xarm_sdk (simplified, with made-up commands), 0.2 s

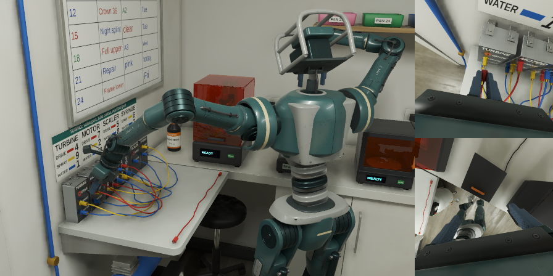R 334 -250 428, 0 0 -100, 0 -100 0, 110. L 259 717 135, 33 38 -86, 76 -65 0, 12. Base. Camera -1064 913 773, 85 -41 -33, -42 -91 2
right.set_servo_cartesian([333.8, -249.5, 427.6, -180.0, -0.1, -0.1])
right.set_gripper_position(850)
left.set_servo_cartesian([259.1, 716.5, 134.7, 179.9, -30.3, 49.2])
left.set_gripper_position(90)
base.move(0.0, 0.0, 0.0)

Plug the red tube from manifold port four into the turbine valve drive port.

right.set_servo_cartesian([333.7, -249.8, 427.5, -180.0, 0.0, -0.1])
left.set_servo_cartesian([268.1, 725.5, 117.7, 180.3, -30.6, 47.9])
left.set_gripper_position(0)
